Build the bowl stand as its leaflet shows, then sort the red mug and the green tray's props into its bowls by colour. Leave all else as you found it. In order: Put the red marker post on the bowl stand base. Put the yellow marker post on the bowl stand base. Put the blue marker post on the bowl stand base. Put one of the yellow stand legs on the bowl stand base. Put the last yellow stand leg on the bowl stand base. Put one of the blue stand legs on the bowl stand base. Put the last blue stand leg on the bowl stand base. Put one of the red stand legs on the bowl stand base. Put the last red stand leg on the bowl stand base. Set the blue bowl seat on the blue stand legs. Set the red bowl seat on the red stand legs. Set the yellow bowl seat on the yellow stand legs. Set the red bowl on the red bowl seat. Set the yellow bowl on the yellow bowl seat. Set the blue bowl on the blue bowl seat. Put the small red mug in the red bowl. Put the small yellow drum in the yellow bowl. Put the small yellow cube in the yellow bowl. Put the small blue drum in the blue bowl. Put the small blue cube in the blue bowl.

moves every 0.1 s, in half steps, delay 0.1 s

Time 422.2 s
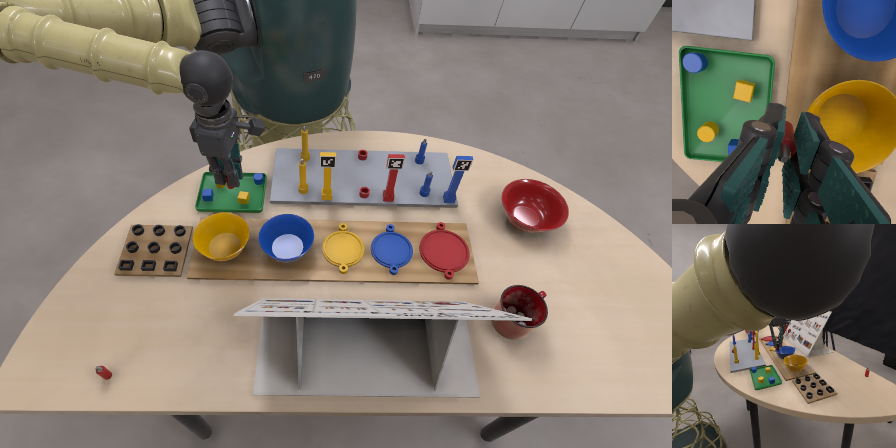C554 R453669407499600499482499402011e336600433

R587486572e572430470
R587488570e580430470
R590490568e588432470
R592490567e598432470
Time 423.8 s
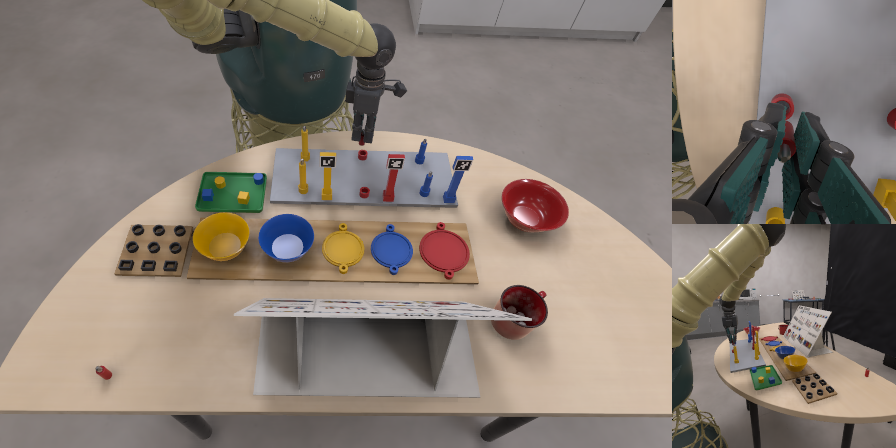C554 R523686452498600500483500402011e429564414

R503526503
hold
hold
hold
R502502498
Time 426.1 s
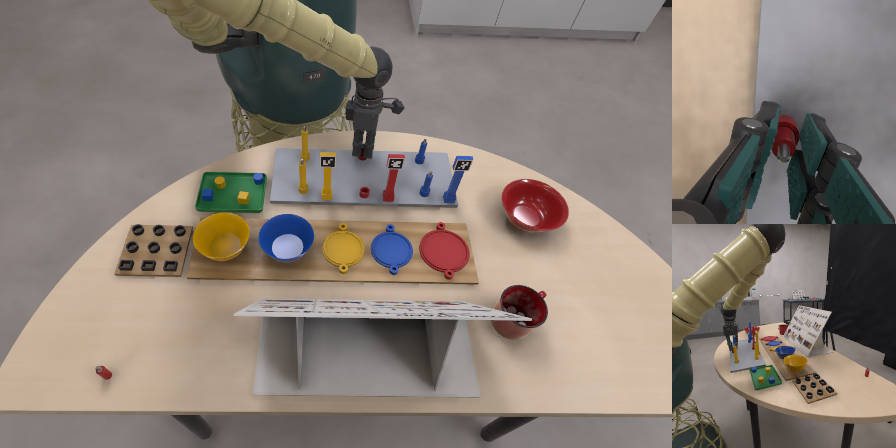C554 R523696452500600501482501402028e434566412

hold
hold
R500472500e481494504
R498440498e459486512
R490414490e435480517
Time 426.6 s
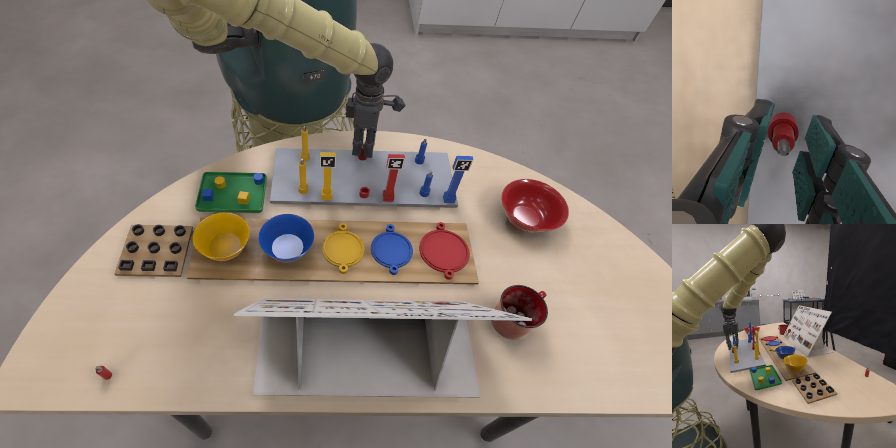C554 R523690452500600501482501402028e430565414

R482402480e418480519
R468404467500502500500e404486518
R457412454500504498500e394496518
R447424442500504498500e388508515
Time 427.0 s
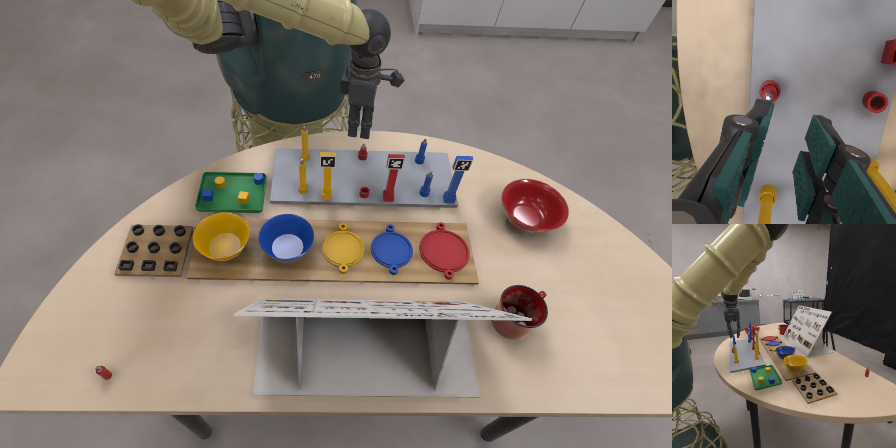C554 R517669445502600500480501402028e409562418

R439438434498504500500e391518513
R432452426498506500500e391526513
R427462421500506500503e395532514
R425474421500506500500e401538514
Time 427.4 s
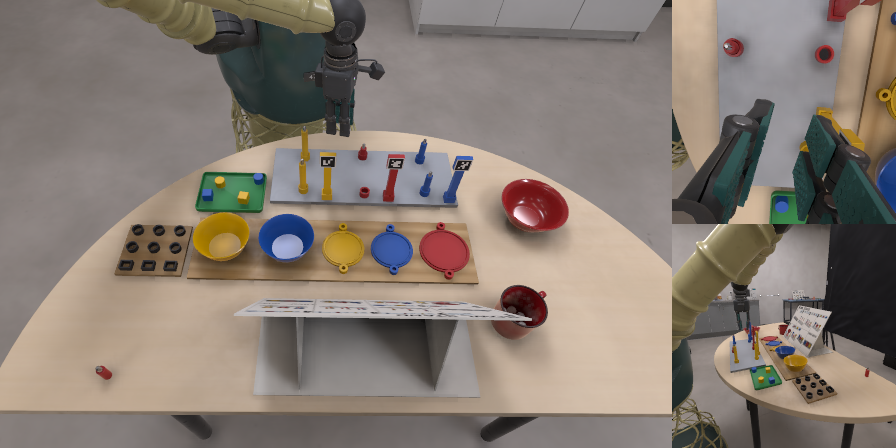C554 R503658430503600500477501403030e385567420

R425482419498506500500e407542513
R423490418498506500500e413544514
R424494416498506500500e419546513
R424500416498506500500e425548515
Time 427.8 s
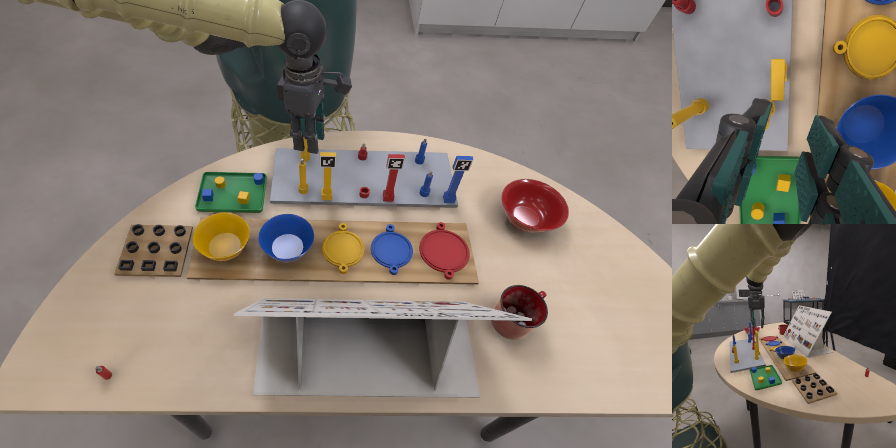C554 R487655412505600500473501404031e365578423

R424504416498506500500e432548514
R423506418498506500503e437548515
R425510419498506500500e442548514
R425512419498506500500e448550513
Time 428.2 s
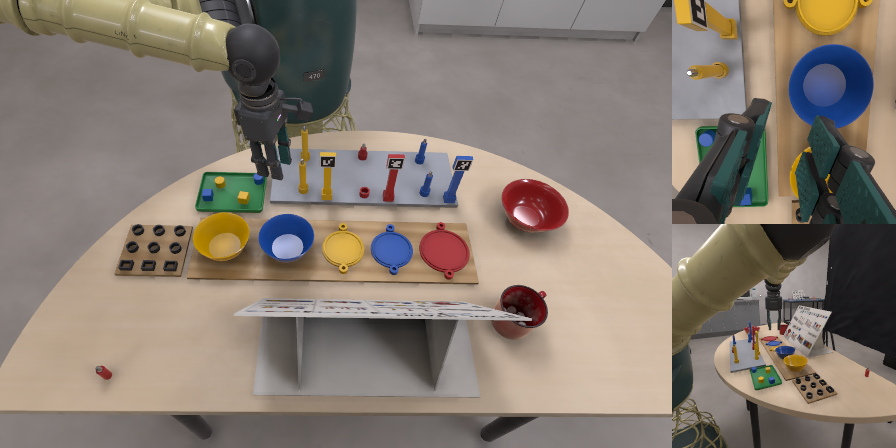C554 R470656394507600499469501405034e350589426

R424516416498506500500e452548512
R424518416498506502500e457546511
R425520419498508500500
R425524419498508500500
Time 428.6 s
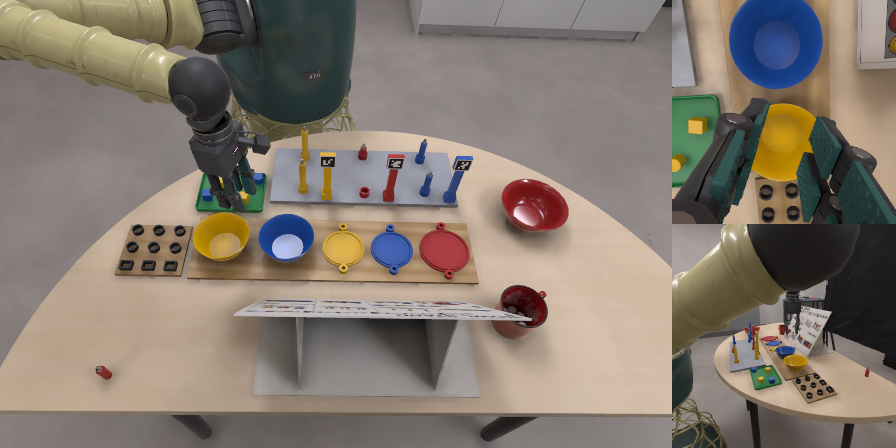C554 R454659376508600498464501407034e340599429

R425524419496506499503
R425526419496506499500
R425528419498506500500e479536504
R425530421498506502500e484536501
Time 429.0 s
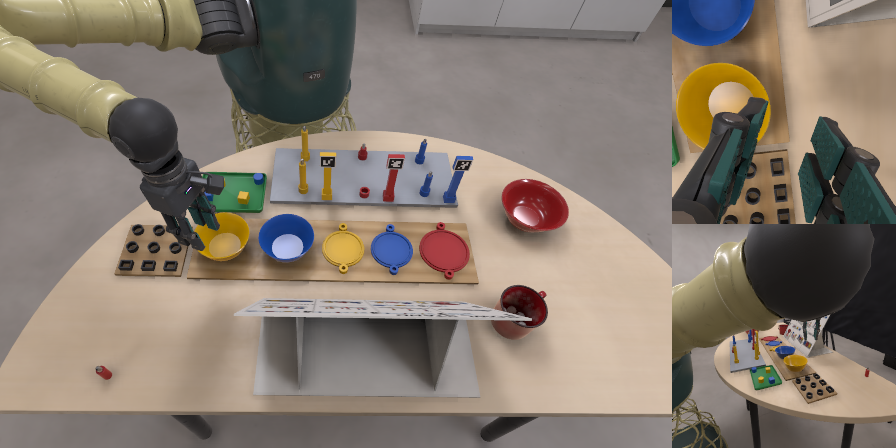C554 R438664358509600497460501408037e335607431

R425530419498506502500
R427532421496506499500
R429532421496506499500
R427536421498506500500
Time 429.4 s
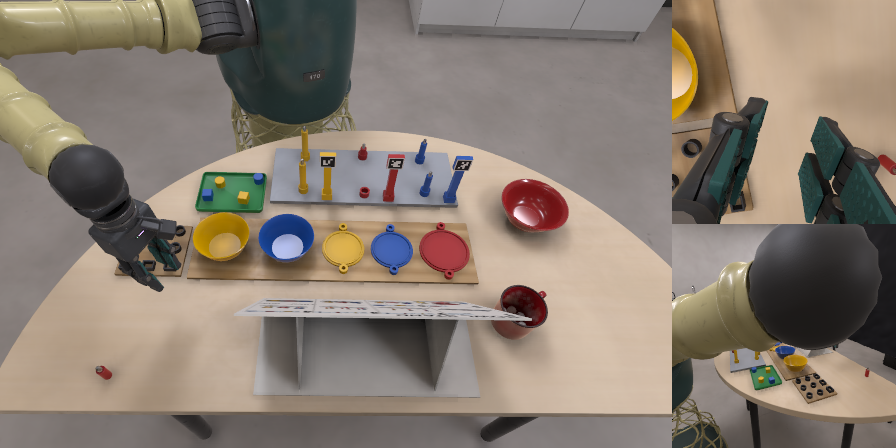C554 R422671341510599496456501410037e333612431

R427536421498506500500e500522490
R427538421496506499500e503522486
R428542423496506499500e505518487
R434544428498506500500e512514480
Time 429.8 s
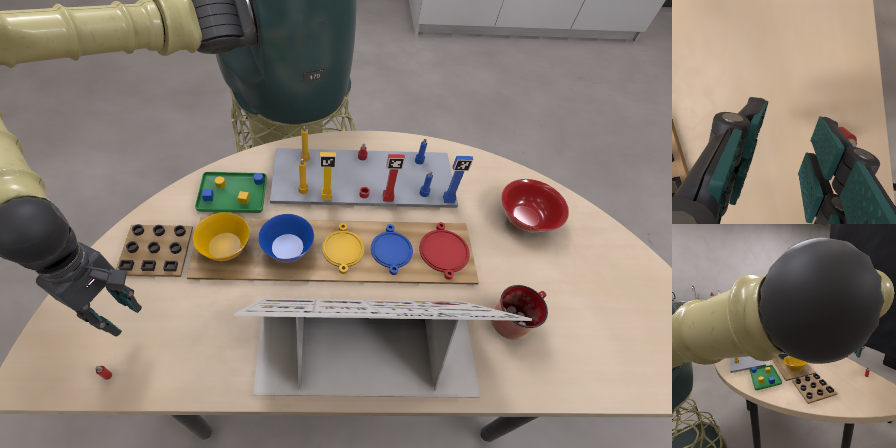C554 R407679324512599495453501412037e333616428

R440542436498506502500e512514482
R455536452
R472528469498502502500
R489516485
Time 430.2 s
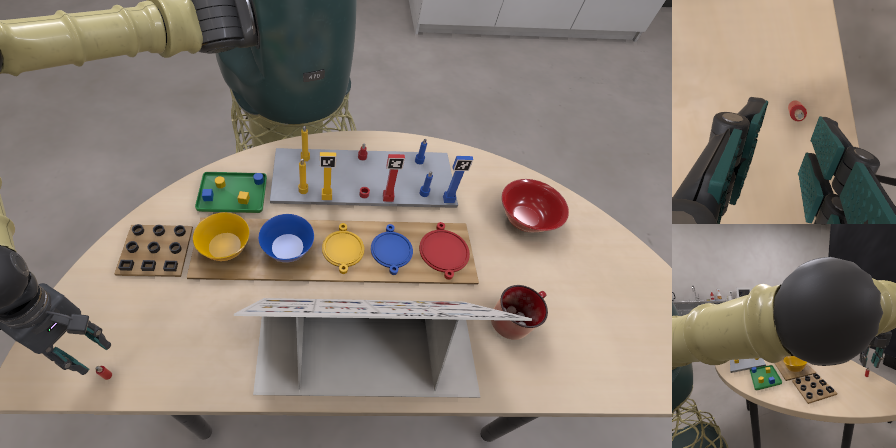C554 R397686313512599494450501413037e336618424

hold
R502498500
hold
R502502500498500500500
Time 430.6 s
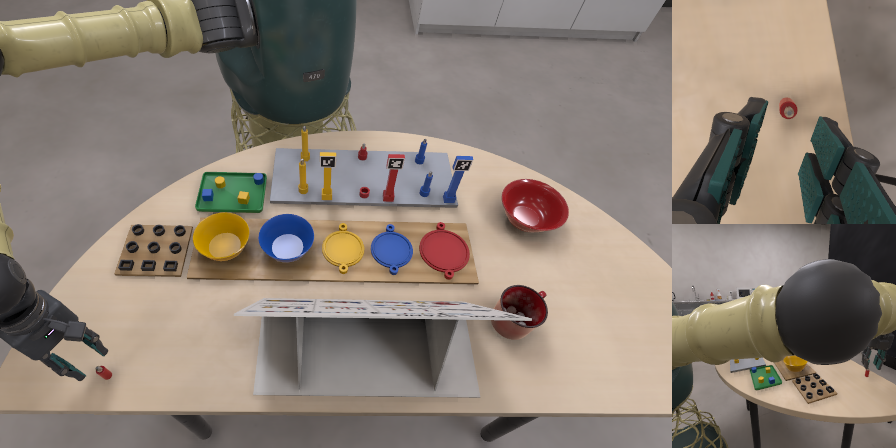C554 R397687312511599494450500413037e336618424

R504520499
R506538499
R504546499
R500544500
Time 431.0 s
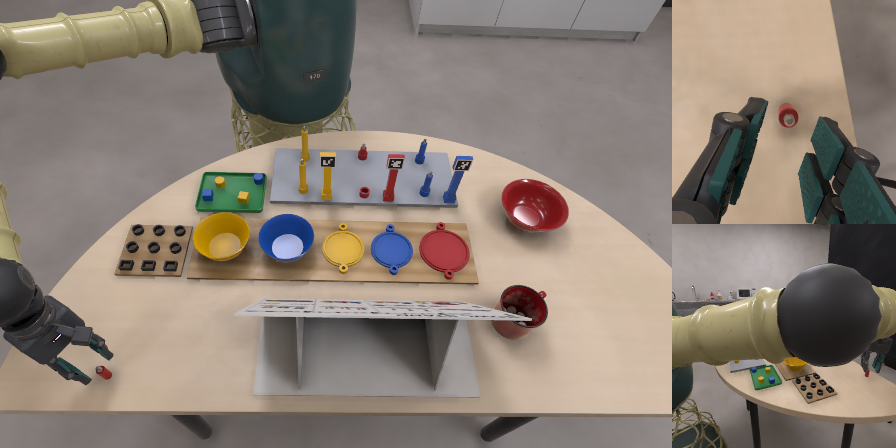C554 R397694312512599493450500413037e337620423

R500530500
R502516502
hold
hold
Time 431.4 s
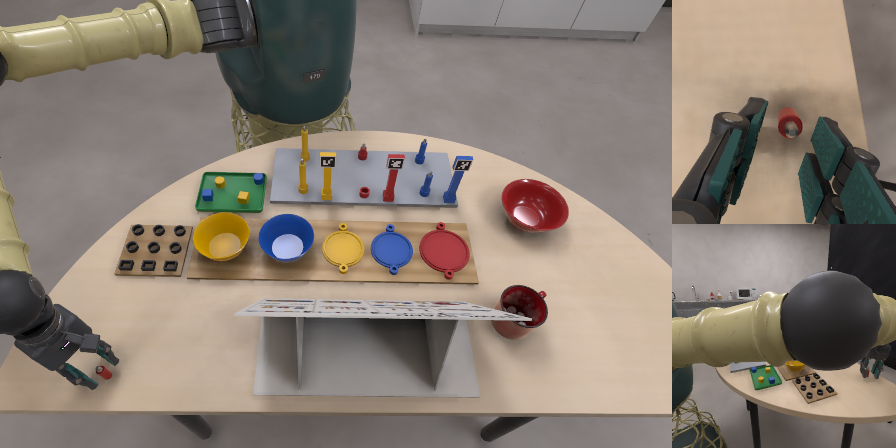C554 R397699312512599493450500413037e337621423

R502498500498500500463
hold
hold
hold
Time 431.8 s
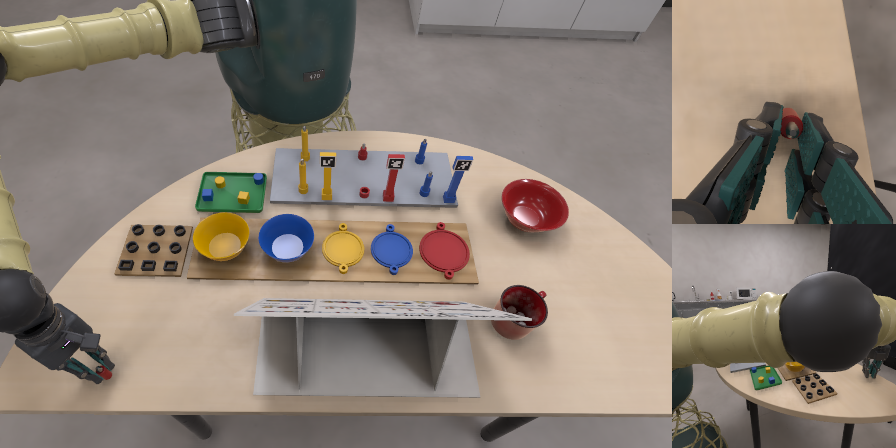C554 R397699312512599492450499413015e336621423

hold
hold
R507476504
R521456509500502500500
R551446519500504500500e506482499
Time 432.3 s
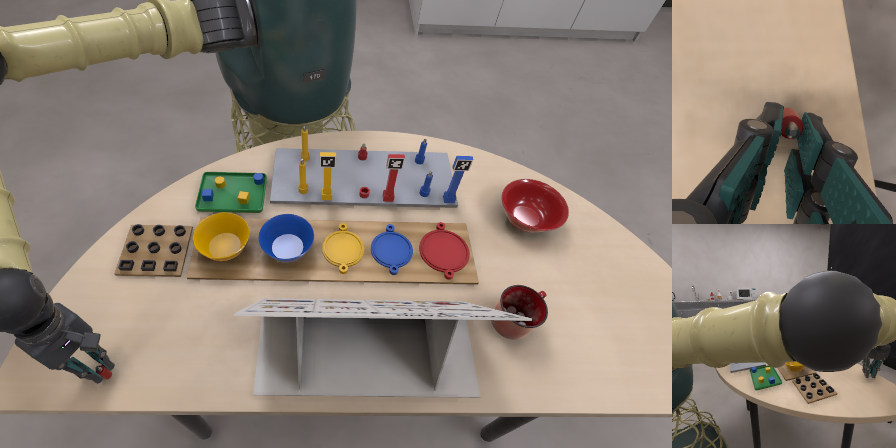C554 R398696312512599492450499413014e337619424

R578450529502504500500e513478495
R592454536502504500500e518474492
R594456539500506500500e521472490
R593460542500506500500e520470492
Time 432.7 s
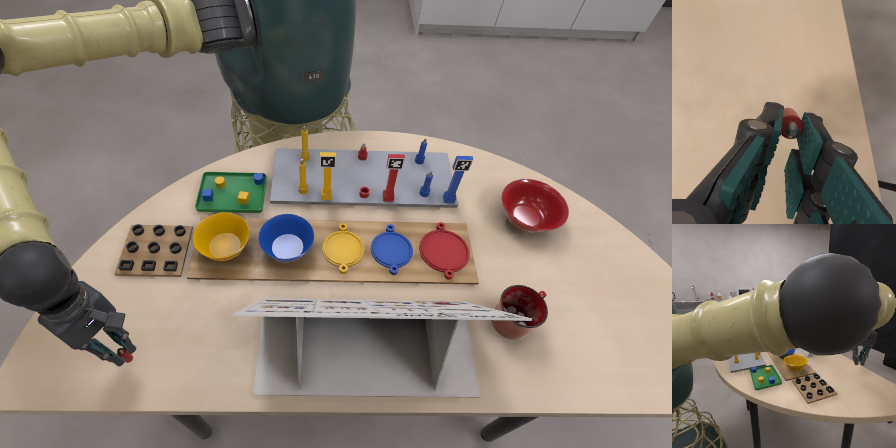C554 R415686319512599492447499415014e340614422

R591464544500506500500e522470491
R589466544500506498500e524470491
R590466548502506498500e526468491
R591466552502506498500e529468490
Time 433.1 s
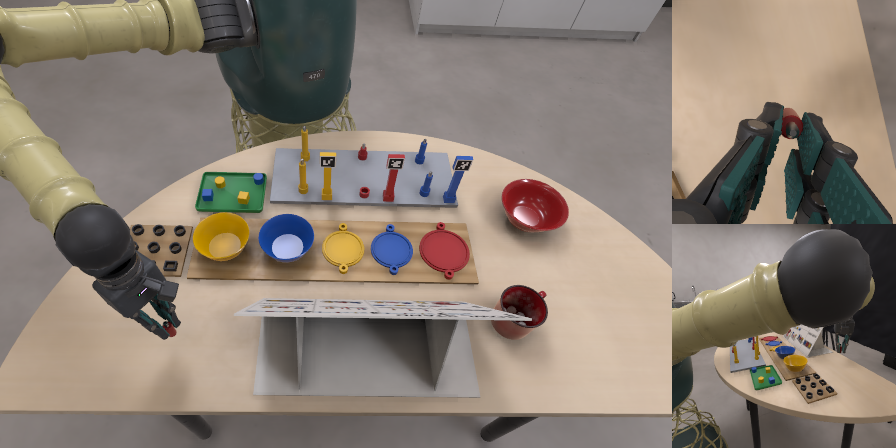C554 R434678329511599491443499418014e345607420

R591468554500506500500e531466490
R588470556500504500500e531466490
R587472560500506498500e533466491
R583474561500506498500e532466493
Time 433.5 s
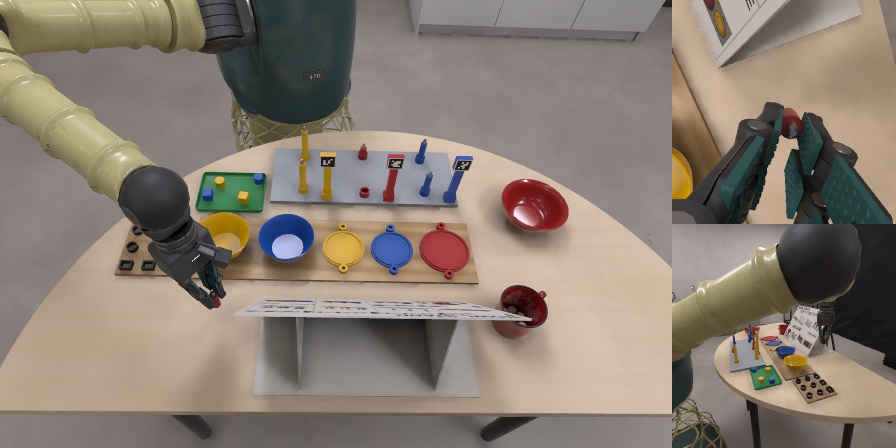C554 R453672341510599491439499420014e352599418

R582474565500506500500e536464493
R580474566502506500500e538462494
R579478568502506498500e538464494
R577480572500506498500e538464496
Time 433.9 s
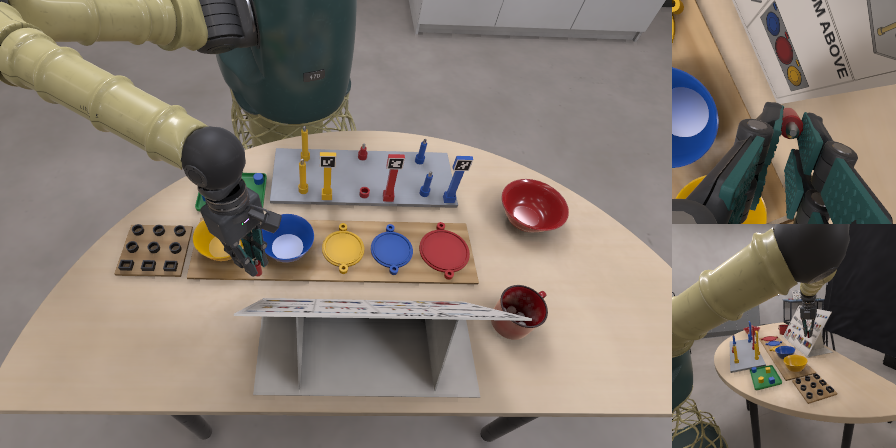C554 R471667355510599490435499424014e361591417

R574482573500506498500e542464497
R573484577502506500500e544462495
R573488579502506500500e548462496
R571490579500506498500e547462498
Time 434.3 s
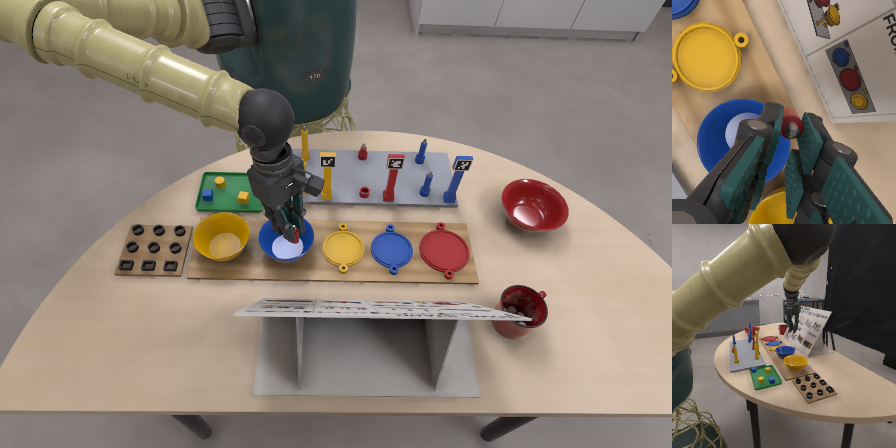C554 R487663371509599490432499427014e371582416

R568492582500506498500e549464500
R564496585500506500500e551464501
R563504587502506500500e555464500
R561508587502506498500e557464500
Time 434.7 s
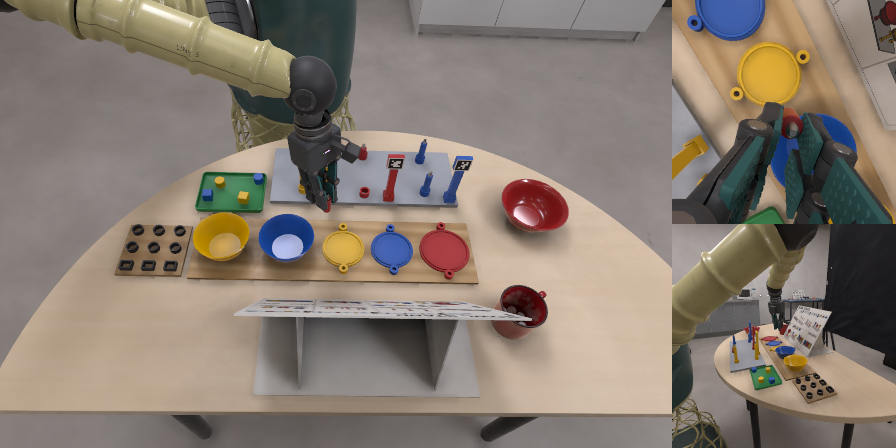C554 R501662390509599489428499430014e382573416

R559516588502506498500e559468500
R553526587500504498500e564472499
R551534585500504498500e568474498
R546548579500504498500e573480495
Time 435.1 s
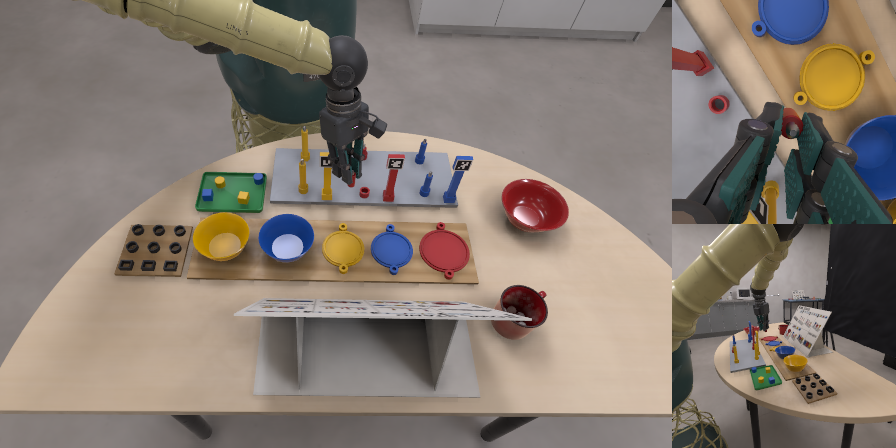C554 R513667409509599489425499433014e397566417

R538566570502504500500e575490492
R526578551e569502484
R518580532500502498500e558512480
R509566516500502498500e541514480
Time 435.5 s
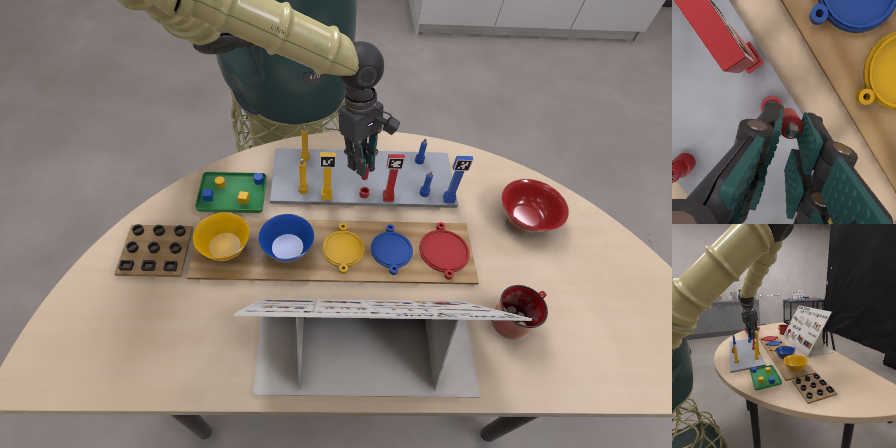C554 R520682422508599489424499435014e412565414

R503546507e526512485
R500524502
hold
R500500500
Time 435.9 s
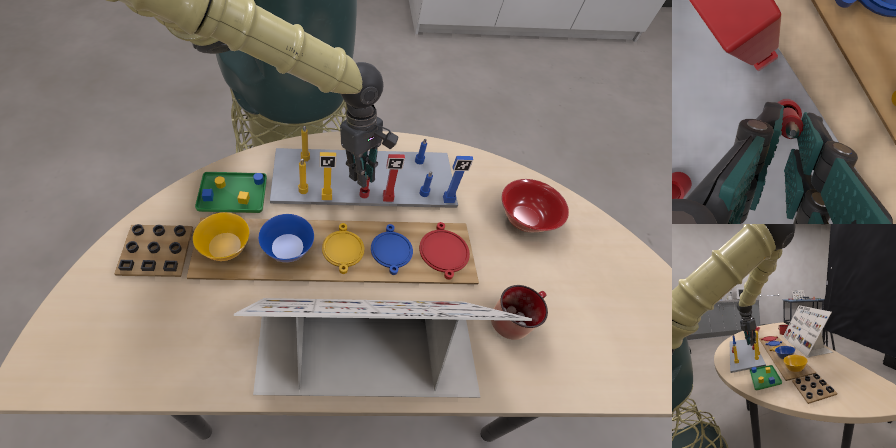C554 R521690424508599490423500436014e416567412

hold
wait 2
R498500500
hold
R498500500
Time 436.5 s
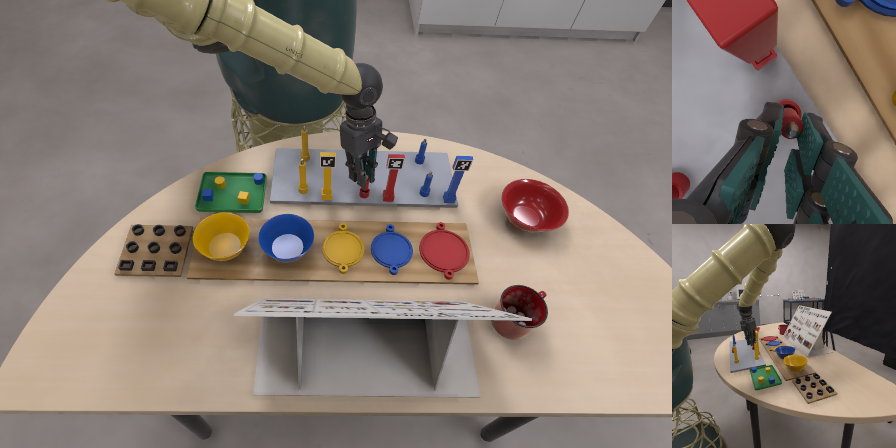C554 R521690424508599490423500436014e416567412

hold
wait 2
R502502500
R502506502498498500500
R502510502
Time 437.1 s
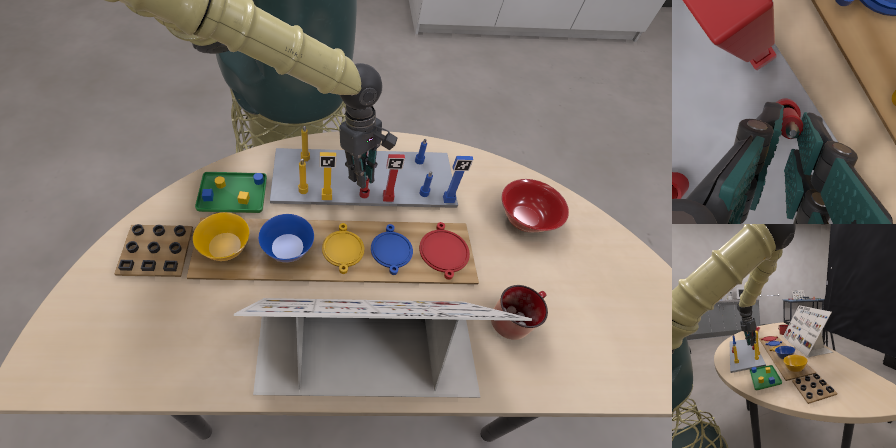C554 R521691424509599489424500436014e416567412

R500510500500500500500
R500510500
R500510500
R500512502
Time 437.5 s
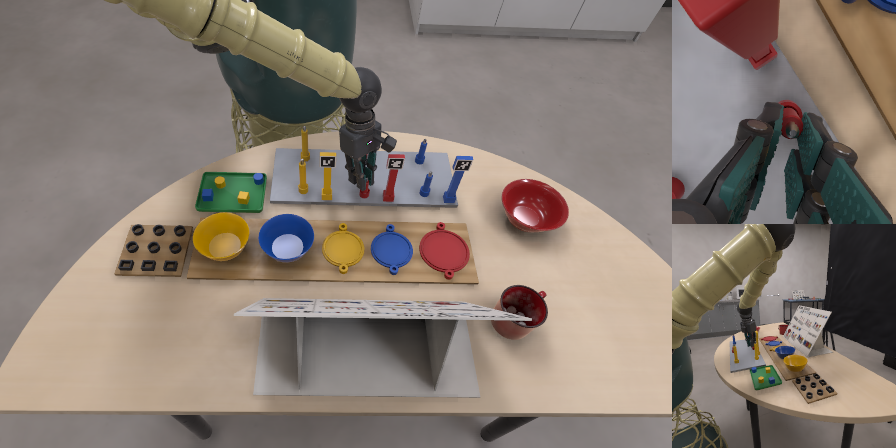C554 R521693424509599489424500436014e417568411

R500514502
R500512500
R500510500
R500508502
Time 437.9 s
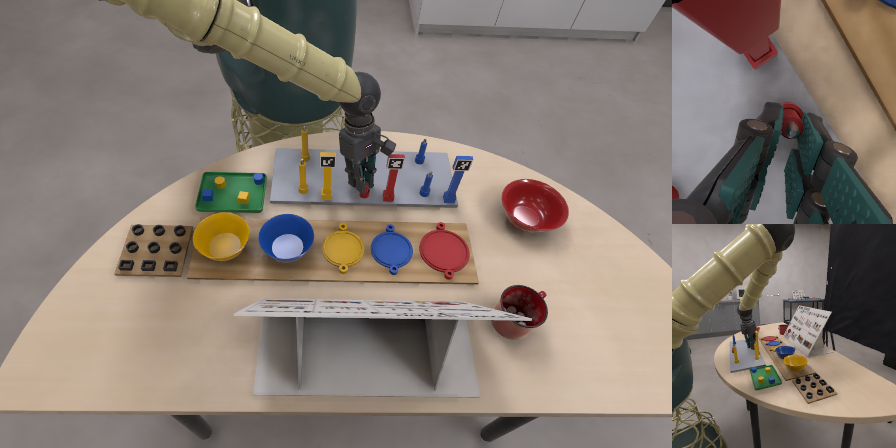C554 R521696424509599489424500435014e419568411

hold
hold
R500500500500500500500
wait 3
R500500500500500500519
hold
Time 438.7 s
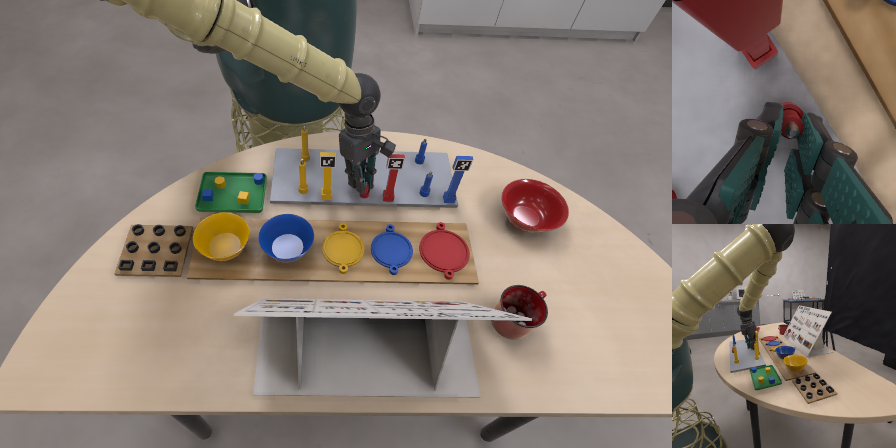C554 R521696424509599489424500436014e419568411

hold
hold
hold
hold
R502476500
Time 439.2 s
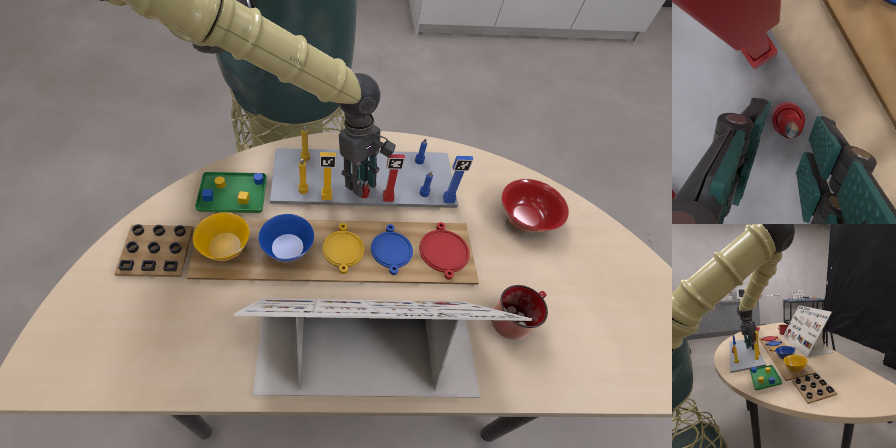C554 R521696424509599489424500436034e419568411

R502450500
R498424498e459482520
R498408491502500500500e448484522
R494402480e446486523
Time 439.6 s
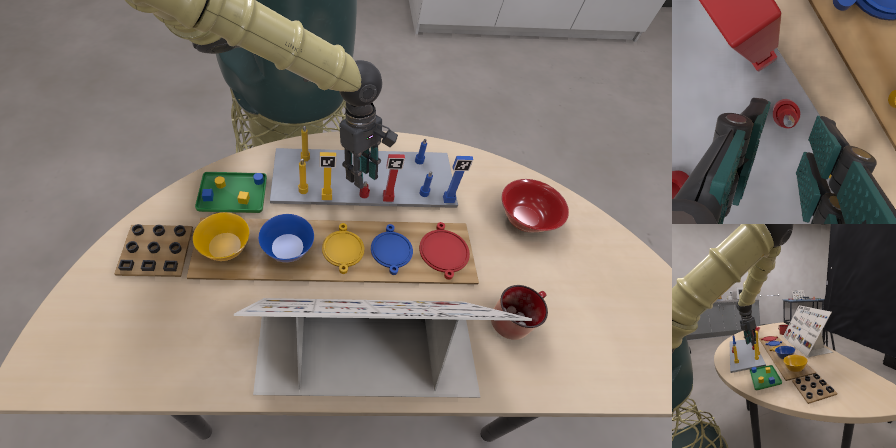C554 R521684423509599489423500436034e411564415

R494404472502498502515e451490520
R493412456503498503500e457500511
R495428436505500505540e467508501
R501458418507500506533e491520486
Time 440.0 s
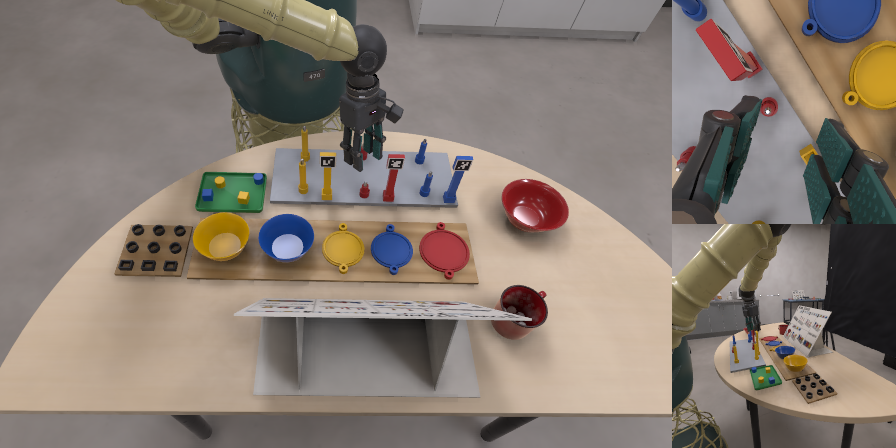C554 R519664415508599491424500435052e401564418

R513490409507498506540e514528472
R525524411507498508522e539534461
R536548420505498507500e554538456
R543566434503498505500e564540459
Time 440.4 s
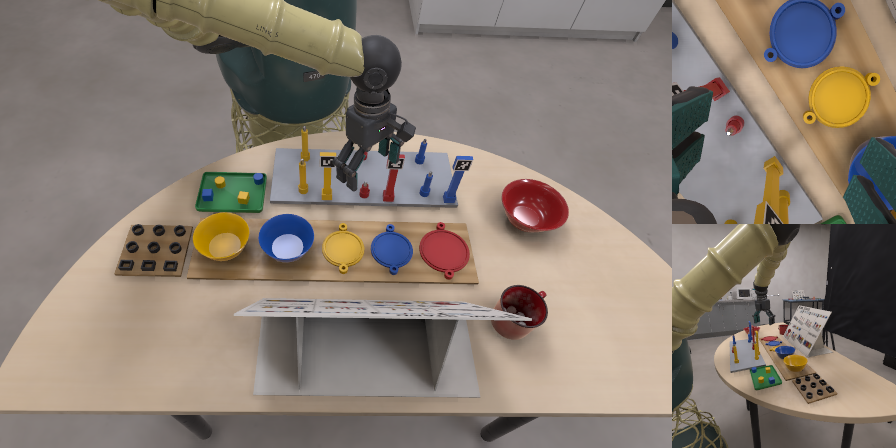C554 R523664397503600496425500434104e408571410

R547576445503500503500e568540461
R546582457503500503500e567544463
R542586464502500502500e565546465
R536586473500498502500e556544469
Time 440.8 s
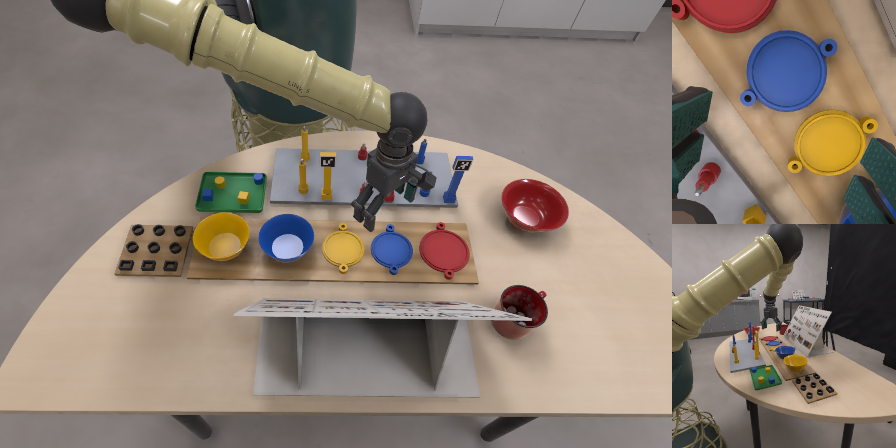C554 R533680385500600500425500434104e422580402

R528582482e546540475
R516566491e530532482
R509546498
R502522498
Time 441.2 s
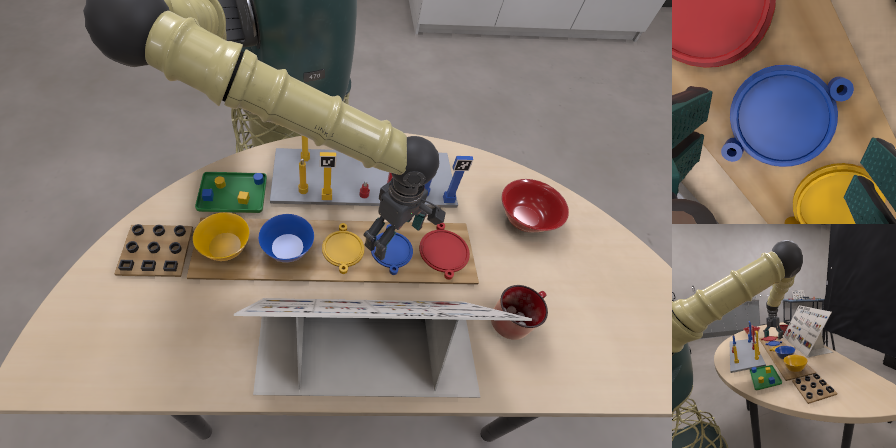C554 R538695382499600500426500433104e429587398

R502508500500500500500
hold
hold
R500512500
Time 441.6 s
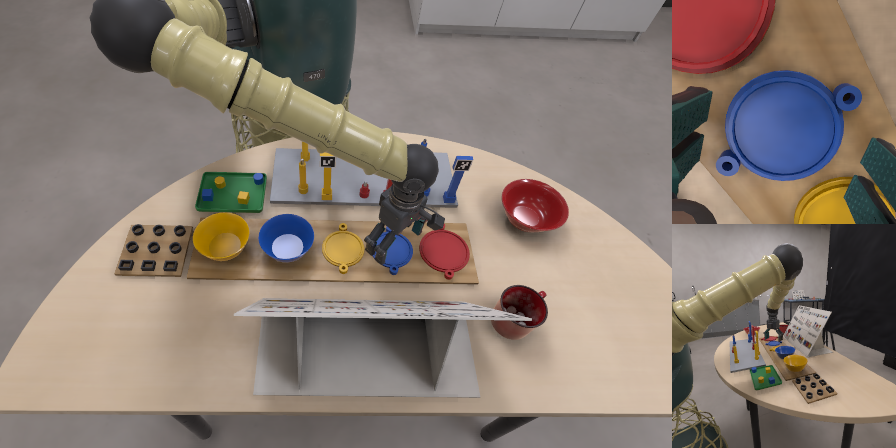C554 R538697382499600500426500433104e430588397

R500524500
R500530500
R500528500
R500520500498500498500
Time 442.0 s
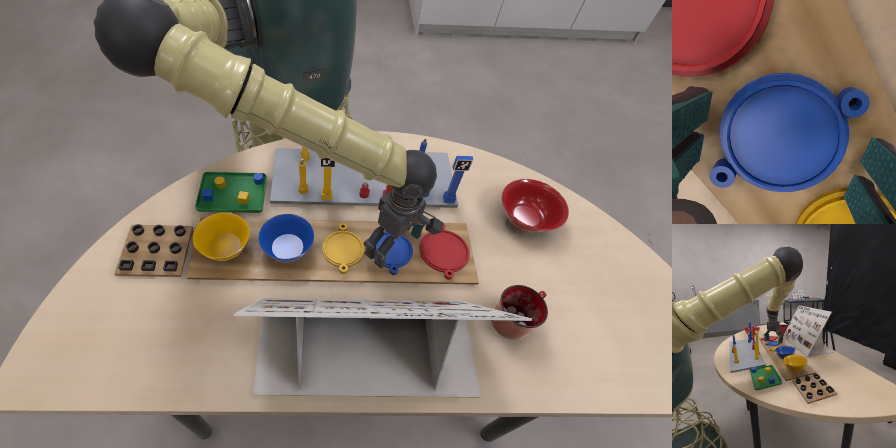C554 R538702382499600500426500433104e432590397

R502510500e497508495
hold
hold
hold
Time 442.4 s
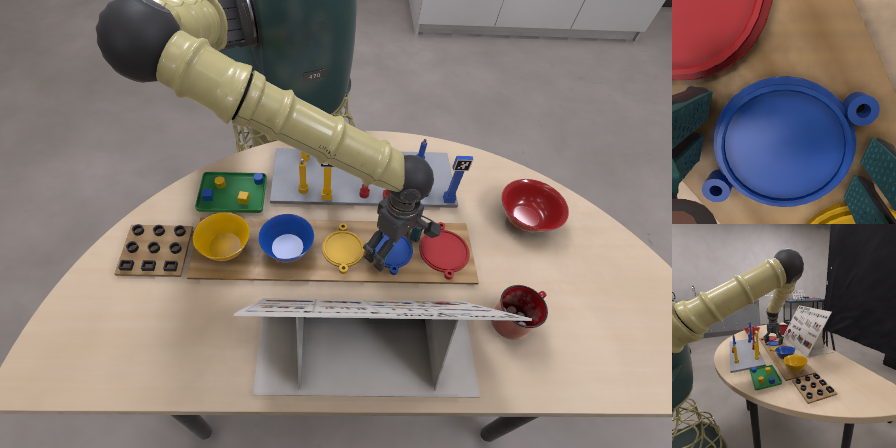C554 R538704382500600500426500433104e431591396

R500500500500500500479
hold
hold
hold
